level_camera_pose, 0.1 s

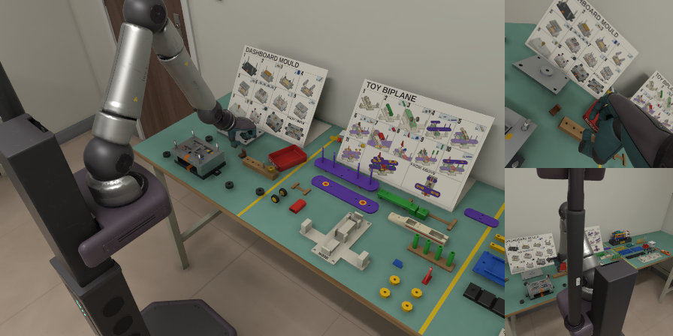R -98 821 1156, 6 100 6, 68 -8 72, 9, tips 18 29 107, 18 64 108, 7 43 74, -10 40 65, -22 40 58. Base. Camera 941, -5 63 78, 100 8 0
R476705539506600506568492572009t500500500i500500500m500500500r500500500l500500500 B500500500

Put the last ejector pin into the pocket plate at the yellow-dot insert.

R491712534506600506569492572010i501500500m499500500r500501501l501499501
